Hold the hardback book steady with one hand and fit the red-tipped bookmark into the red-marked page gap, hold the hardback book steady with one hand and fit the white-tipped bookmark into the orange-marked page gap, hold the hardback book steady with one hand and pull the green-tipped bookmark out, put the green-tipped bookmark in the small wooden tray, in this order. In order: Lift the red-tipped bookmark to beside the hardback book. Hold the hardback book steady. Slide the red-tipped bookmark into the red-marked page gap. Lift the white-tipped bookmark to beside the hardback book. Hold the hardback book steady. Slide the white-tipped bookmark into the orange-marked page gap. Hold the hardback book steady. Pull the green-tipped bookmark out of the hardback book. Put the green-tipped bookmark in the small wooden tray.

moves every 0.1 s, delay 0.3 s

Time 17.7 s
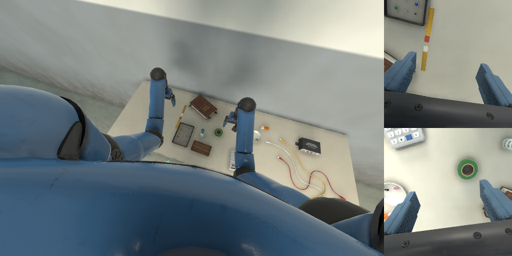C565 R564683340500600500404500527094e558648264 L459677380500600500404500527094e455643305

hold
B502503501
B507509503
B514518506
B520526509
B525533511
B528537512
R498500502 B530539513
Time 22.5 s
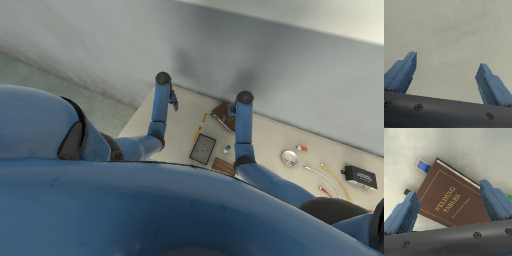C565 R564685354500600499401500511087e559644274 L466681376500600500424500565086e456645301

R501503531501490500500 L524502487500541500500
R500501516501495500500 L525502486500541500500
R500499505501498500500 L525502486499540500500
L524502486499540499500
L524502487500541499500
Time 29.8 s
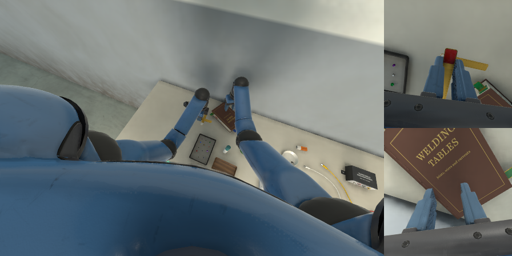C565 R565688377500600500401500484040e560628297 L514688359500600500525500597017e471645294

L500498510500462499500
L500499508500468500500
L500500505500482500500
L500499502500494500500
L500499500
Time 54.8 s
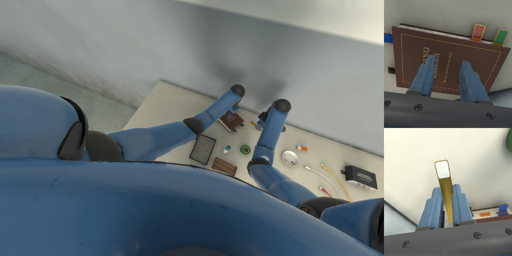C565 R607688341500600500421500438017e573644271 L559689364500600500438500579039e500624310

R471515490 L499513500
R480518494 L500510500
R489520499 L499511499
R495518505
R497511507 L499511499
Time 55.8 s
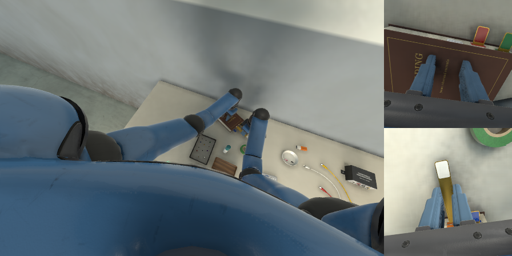C565 R588701338500600500421500438017e565648262 L559697366500600500438500578039e502621313

hold
hold
hold
R502502503
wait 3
R501501502
R500502503
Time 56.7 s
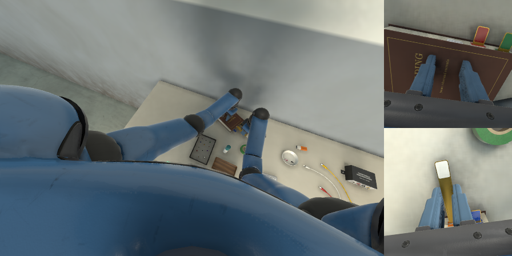C565 R589701338500600501422500438017e565648263 L559696366500600500438500578039e502621313

R499502504
R499501505
hold
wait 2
R498501504
R496501507
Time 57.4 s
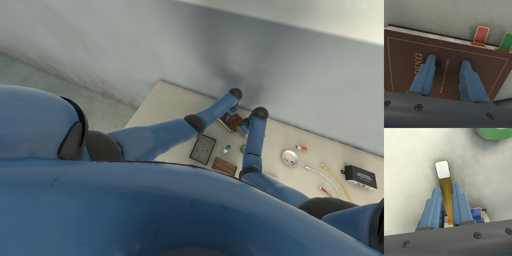C565 R588701340500600501422500438017e565648264 L559696366500600500438500578039e502621313

R494501510
R492502511
R491501513
R492501513
R496501508
hold
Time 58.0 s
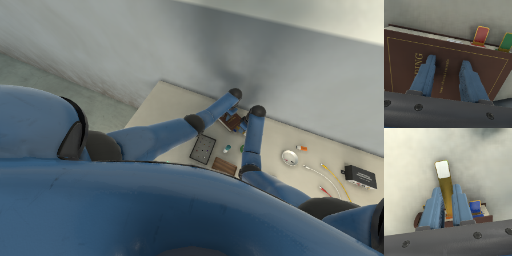C565 R585701343500600500422500438017e565647266 L559696366500600500438500578039e502621313

hold
R501501502500500500510
hold
hold
hold
hold
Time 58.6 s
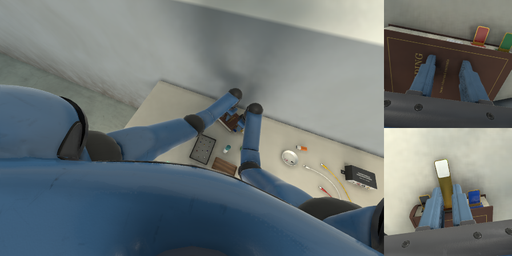C565 R583701346500600500422500438017e564646269 L559696366500600500438500578039e502621313

hold
R501500501
R504497498
R507494494500500500473
R512496487
R517500481
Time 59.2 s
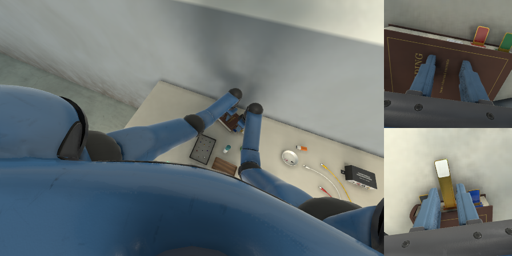C565 R583700346500600501422501438027e564646268 L559696366500600500438500578039e502621313

R520502477
R520503477
R514509486499500500500
R506514496
R499510504
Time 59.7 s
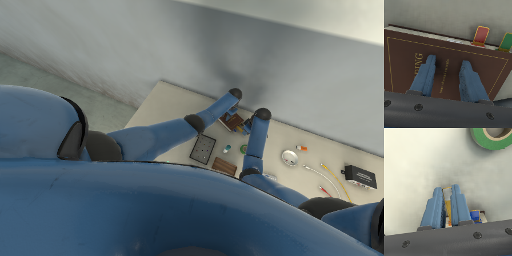C565 R591699336500600501422501438007e565648262 L559696366500600500438500578039e502621313

R494504510
R490501515
R488500518
R487500519
R488501517
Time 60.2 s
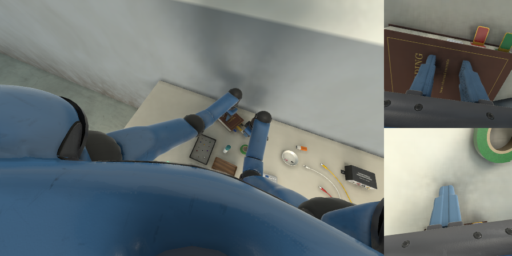C565 R591703335500600500422500438000e565649260 L559696366500600500438500578039e502621313

R491501514
R494501510
hold
hold
R503490499500499501540
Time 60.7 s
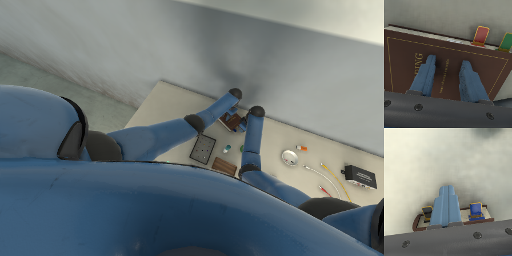C565 R585702343501600500422500438000e565647266 L559696366500600500438500578039e502621313

R507479493500499501540
R508474491500500501540
R506475494500500500540
R504485498499500500540
R502496500499500500531
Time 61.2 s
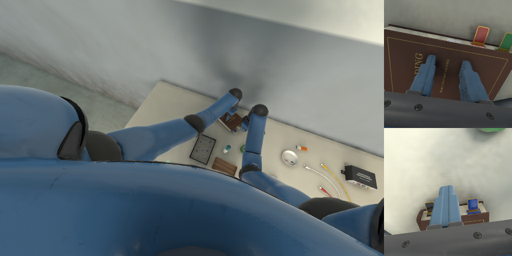C565 R587696340500600500422500437003e565647265 L559696366500600500438500578039e503621313

hold
hold
hold
hold
L498497499
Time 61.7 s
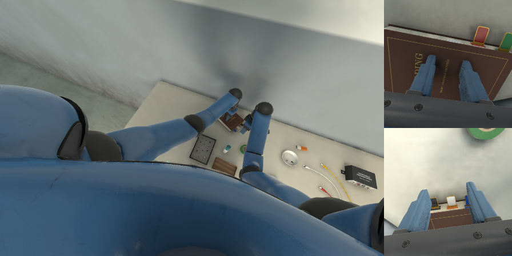C565 R588690339500600500422500437056e565647265 L559696366500600500438500578039e502621313

R500501504500501500483 L493484500500500500519
R492500514500505500500 L477478502
R483499526500509500500 L456484501
R474497538500512500500 L444492501
R469497546500515500500 L443496502
R468499550500517500500 L453499502
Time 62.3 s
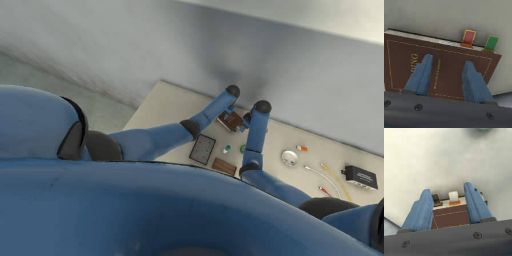C565 R584690343500600500419500442042e564647265 L551690365500600500438500578055e496627309

R468499551500517500500 L467500501
R469498551501516501500 L483500500
R470498548501516501500
R475498539501513500500
R482498528501509500500
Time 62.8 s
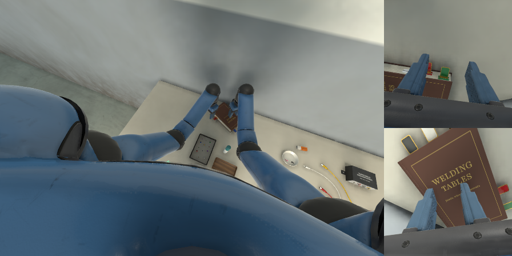C565 R568690369500600499405500468039e562636287 L528689366501600500438500578058e481639302

R490499515501505500500
hold
hold
hold
hold
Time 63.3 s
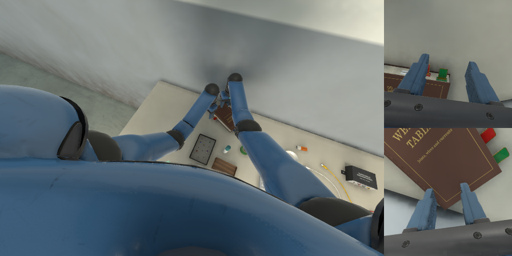C565 R558689384500600499401500485039e557620305 L527689366500600500438500578058e480639302

hold
L499500500
R499499499
hold
hold
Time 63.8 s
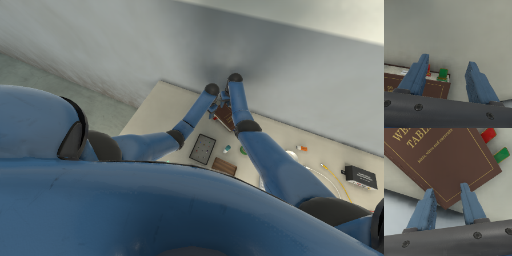C565 R558689384500600500401500485039e557620305 L527689366500600500438500578058e480639302

hold
R502510498500501500500 L510507507500501500469
R503519497 L519515514
R503520499 L519520514
R502516501 L515522510
R500512500 L508518505
